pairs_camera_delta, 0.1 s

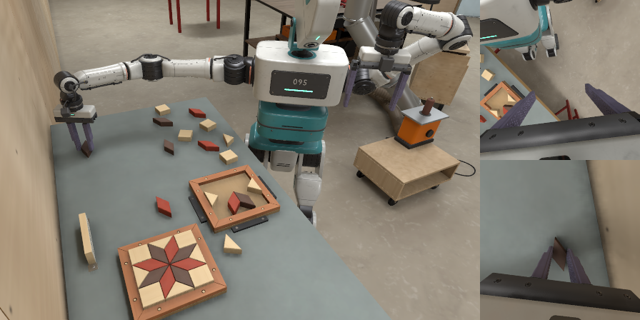R -580 -50 1266, -4 79 62, -100 -3 -4, 35. L 393 -171 1031, -4 79 62, 99 9 -5, 128. Base. Camera 1657, 4 -79 -62

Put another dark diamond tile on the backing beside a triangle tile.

R: position x=+0 y=-6 z=-5 grip=-10 | base forward=+0 left=+0 turn_left=+0.0
